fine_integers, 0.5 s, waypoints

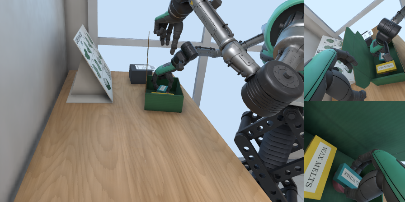R 500 49 44, 4 -22 -97, 98 19 -1, 35, tips 15 19 125, 23 69 126, 6 69 125, -10 43 56, -22 42 51. L 408 262 287, 12 -13 -98, -67 72 -18, 59, tips 15 -10 125, 24 -84 126, 7 -84 125, -10 -40 66, -21 -40 59. Base. Camera 105 1055 454, 37 -84 -41, -90 -43 8
49967,4870,4441,18881,22833,-2209,3474,1529,1927,12450,2337,6890,12578,626,6912,12518,-996,4264,5606,-2194,4210,5090,40840,26181,28717,-11269,28515,-2578,5903,1517,-978,12457,2407,-8384,12558,657,-8378,12514,-980,-4019,6595,-2102,-3950,5946,0,0,0

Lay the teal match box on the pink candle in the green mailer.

49988,4846,4375,18890,22833,-2235,4764,1506,1187,12469,2355,7777,12587,632,7772,12537,-1044,4213,5665,-2145,4169,5117,40865,26201,28729,-11271,28519,-2576,5937,1541,-949,12457,2404,-8438,12553,653,-8388,12513,-982,-4019,6542,-2077,-3947,5949,12,-5,-1
